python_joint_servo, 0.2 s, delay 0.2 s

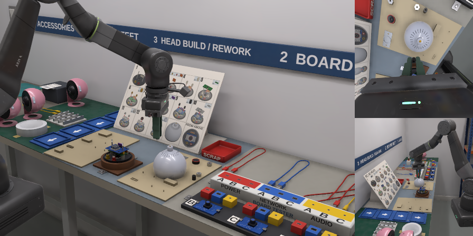R joints 37 37 83 0 61 38, 427 -357 126, 0 0 -100, -96 -26 0, 10. Torso joints 435. Base. Camera -630 -959 596, 84 43 -33, 45 -89 1
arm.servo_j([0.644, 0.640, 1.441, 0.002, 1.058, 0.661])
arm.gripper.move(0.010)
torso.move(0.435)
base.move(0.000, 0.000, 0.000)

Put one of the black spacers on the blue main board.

arm.servo_j([0.510, 0.501, 1.703, 0.007, 0.936, 1.188])
arm.gripper.move(0.008)
